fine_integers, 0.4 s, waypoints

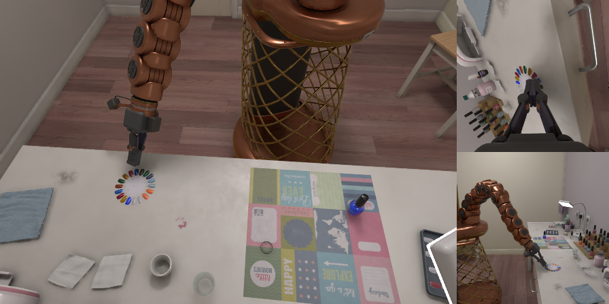R 408 -655 36, 49 -43 -75, -57 50 -66, 0. Camera 852 -503 614, -56 12 -82, 26 97 -3
40840,-65524,3588,-11154,24580,-9216,0

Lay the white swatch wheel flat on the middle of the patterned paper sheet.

44608,-66065,3039,-11301,24312,-9357,40
